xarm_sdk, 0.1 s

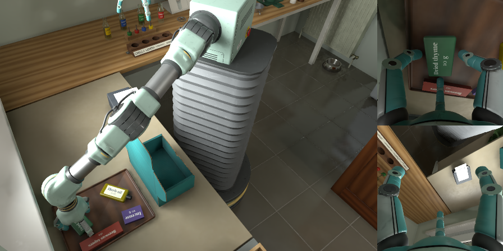R 382 35 412, 0 0 -100, 0 100 0, 142, tips 0 -82 147, 71 41 147, -71 41 147. L 204 786 21, 0 0 -100, 22 -97 0, 81, tips 0 48 146, 42 -24 147, -42 -24 147. Base. Camera -277 997 989, 26 -61 -75, -91 -42 2
right.set_servo_cartesian([381.9, 34.6, 412.3, -179.9, -0.1, 180.0])
right.set_gripper_position(850)
right.move_thumb(0.0, -81.8, 146.7)
right.move_index(70.7, 40.8, 146.7)
right.move_middle(-70.7, 40.8, 146.7)
left.set_servo_cartesian([204.2, 786.1, 21.4, -179.9, 0.0, 12.9])
left.set_gripper_position(484)
left.move_thumb(0.0, 48.4, 146.5)
left.move_index(42.0, -24.1, 146.7)
left.move_middle(-42.1, -23.9, 146.7)
base.move(0.0, 0.0, 0.0)

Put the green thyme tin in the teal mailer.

right.set_servo_cartesian([381.8, 34.6, 412.4, -180.0, -0.1, 180.0])
left.set_servo_cartesian([204.3, 786.3, 16.3, -179.8, 0.0, 12.9])
left.move_thumb(0.0, 49.0, 146.9)
left.move_index(42.0, -24.0, 146.8)
left.move_middle(-42.5, -24.0, 146.8)
